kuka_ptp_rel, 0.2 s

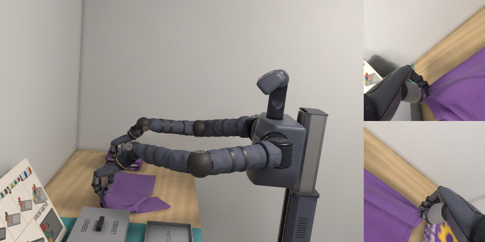R joints 72 36 -66 66 52 -58 30, 743 -264 883, 8 1 -100, 100 2 8, 0, tips 15 37 125, 21 53 126, 3 51 126, -12 47 122, -28 49 109. L joints 85 29 -92 70 54 -56 55, 734 164 883, 9 1 -100, -100 -2 -9, 0, tips 15 -37 125, 22 -52 126, 5 -52 126, -13 -47 122, -28 -49 109. Torso joints 625. Base. Camera 464 1725 1536, -1 -98 -21, -100 -1 9

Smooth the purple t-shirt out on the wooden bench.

R: PTP_REL {A1 -0.12, A2 -3.22, A3 0.02, A4 -6.47, A5 0.51, A6 2.68, A7 -2.93}
L: PTP_REL {A1 -1.46, A2 -2.70, A3 0.34, A4 -6.16, A5 1.05, A6 2.58, A7 -2.97}
L: GRIP(0.0)
